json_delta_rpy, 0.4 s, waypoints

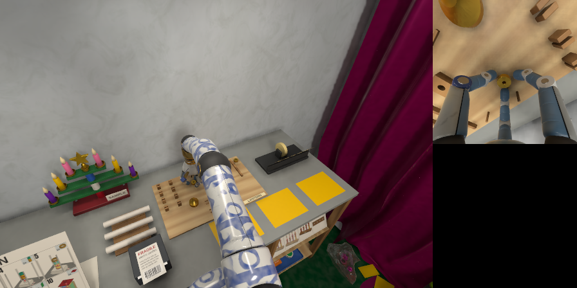R 685 -94 24, 1 0 -100, 97 25 1, 35, tips 0 -25 147, 22 13 147, -22 13 146. Base. Camera 16 113 857, 68 -34 -65, -45 -89 0

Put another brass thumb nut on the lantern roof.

{"arm": {"position": {"x": 0.0, "y": 0.0, "z": -0.2}, "grip": 0.16, "thumb": {"thumb_x": 0.0, "thumb_y": 7.8, "thumb_z": -0.4}, "index": {"index_x": -6.0, "index_y": -3.6, "index_z": 0.0}, "middle": {"middle_x": 5.2, "middle_y": -2.9, "middle_z": 0.5}}, "base": {"forward": 0.0, "left": -0.1, "turn_left": 0.0}}
